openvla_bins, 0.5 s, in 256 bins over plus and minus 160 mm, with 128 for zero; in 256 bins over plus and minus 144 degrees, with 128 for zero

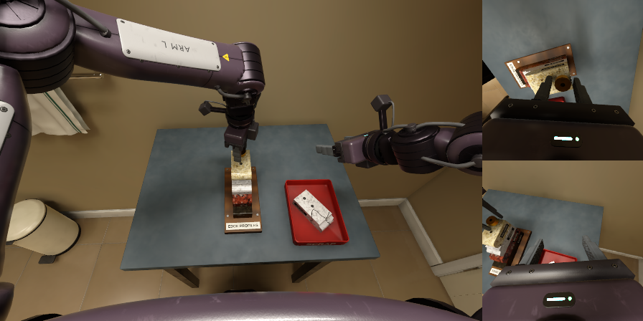R 245 -41 557, -25 -11 96, 94 -28 21, 78. L -2 -26 621, 0 60 80, 30 -77 57, 42. Base. Head -2 53. Camera 633, 0 -60 -80

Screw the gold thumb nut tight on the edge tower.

128 128 128 128 128 128 180 128 128 128 128 96 85 97 128 128 128 128 128
